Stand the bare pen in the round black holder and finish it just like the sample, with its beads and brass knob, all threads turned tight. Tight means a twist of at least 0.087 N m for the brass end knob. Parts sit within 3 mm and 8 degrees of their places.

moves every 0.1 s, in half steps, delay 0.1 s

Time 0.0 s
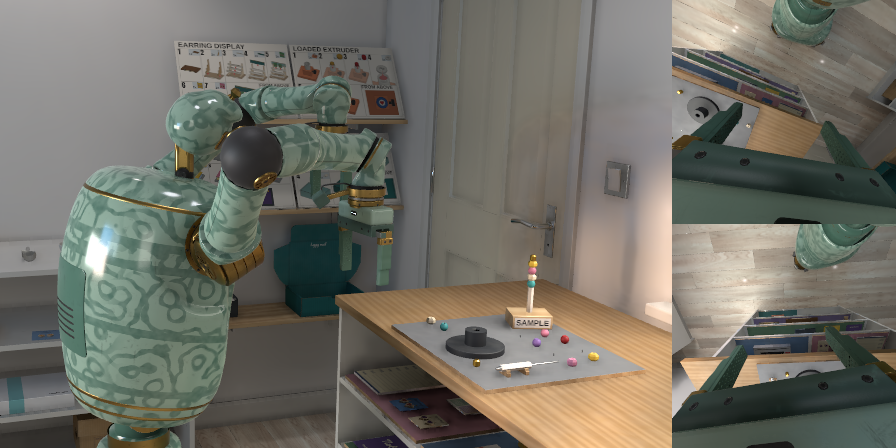C511 R518595630501600500448501585110e472535574 L501574713500600501448499585110e447532760

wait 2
R504500498504500498500
R512498497508500499500e507524481
R521498497514498498500e514542472
R528500498521498497500e519558465
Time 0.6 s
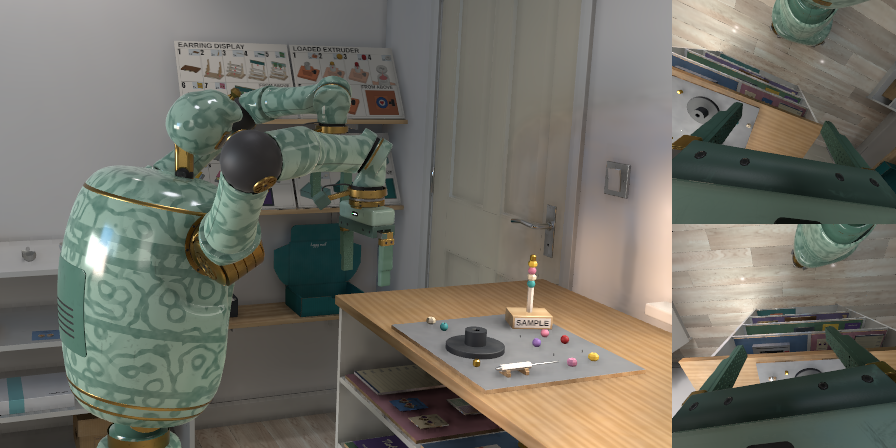C511 R519595630502600503448498585110e473538572 L501575713500600501448499585110e447532760

R535504500524496496500e526572464 L497498499
R542506505526494495500e536584468
R548510513526492495500e550596475
R554512526527488497500e564602486
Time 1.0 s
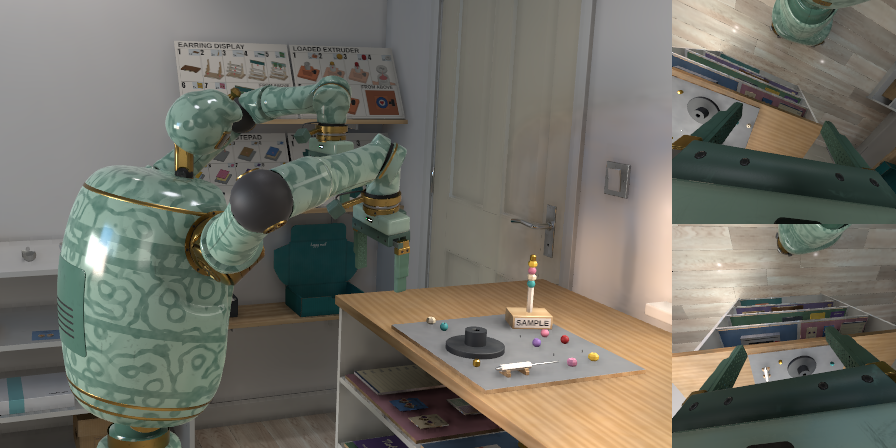C511 R526596630504598518445487583110e478553565 L501574713500600501448499585110e447532760

R556514541526484495500e576602503
R556512556524480494500e584594521
R555506572520476491500e592580537
R550500587515474489500e596566557
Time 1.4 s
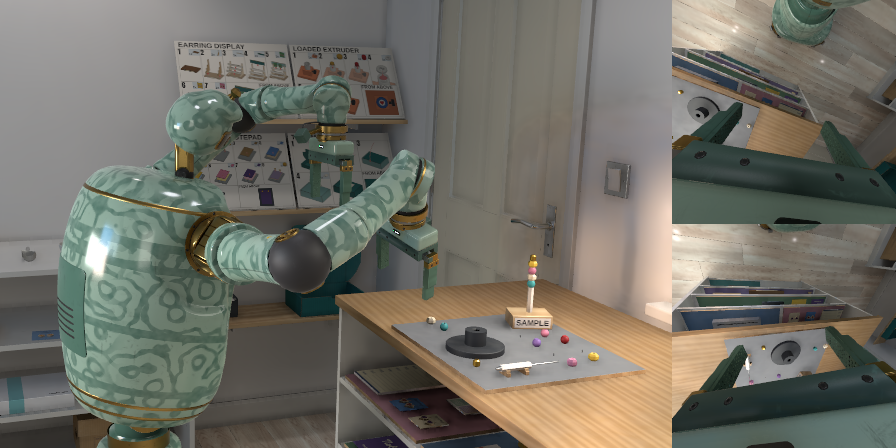C511 R539599639503592539435473571110e494574565 L501574713500600501448499585110e447532760

R545492598509472487500e597544573
R537482606506472484500e588522583
R527472608500472480500e580502589
R517468604497474479500e571492593
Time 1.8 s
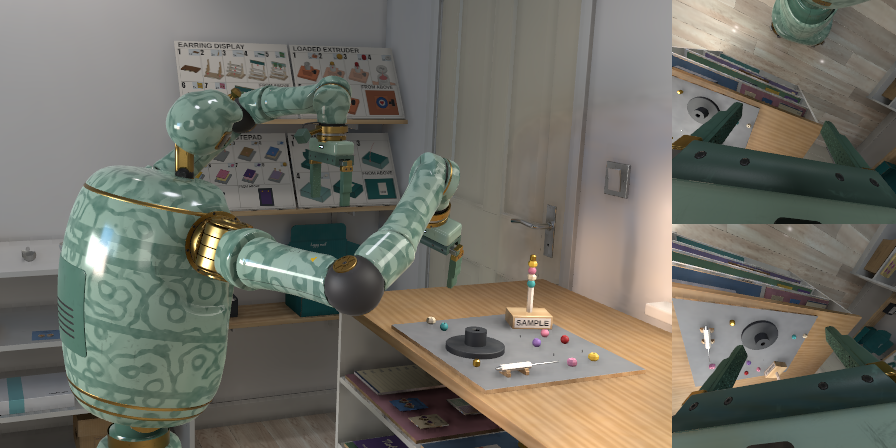C511 R549597659502589546419475553110e515584580 L501574713500600501448499585110e447532760

R511464596495476478500e557482586
R505464583495480478500e541472576
R498466569495484480500e528470562
R497472552495488485500e519472551
